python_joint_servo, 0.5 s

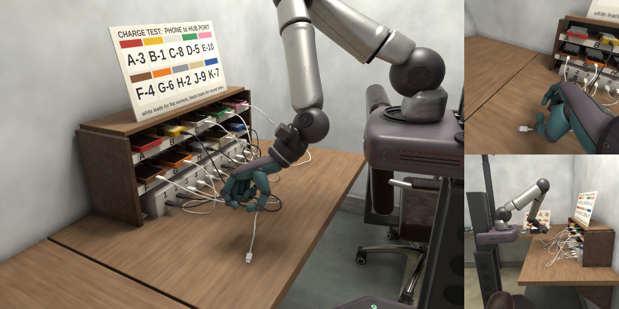R joints -4 57 49 128 36 -55 -8, 374 336 88, 2 50 -87, 100 -2 1, 8, tips 17 31 107, 18 64 108, 7 43 75, -10 40 66, -22 39 59. Torso joints 743. Base. Camera 111 922 479, 40 -84 -37, -91 -41 -5
arm.servo_j([-0.067, 0.997, 0.861, 2.237, 0.626, -0.957, -0.141])
arm.gripper.move(0.008)
arm.move_thumb(0.017, 0.031, 0.107)
arm.move_index(0.018, 0.064, 0.108)
arm.move_middle(0.007, 0.043, 0.075)
arm.move_ring(-0.010, 0.040, 0.066)
arm.move_little(-0.022, 0.039, 0.059)
torso.move(0.743)
base.move(0.000, 0.000, 0.000)

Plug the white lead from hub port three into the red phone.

arm.servo_j([-0.035, 1.187, 0.753, 2.191, 0.260, -0.861, -0.183])
arm.move_thumb(0.018, 0.030, 0.107)
arm.move_index(0.018, 0.063, 0.108)
arm.move_middle(0.007, 0.044, 0.074)
arm.move_little(-0.021, 0.039, 0.059)
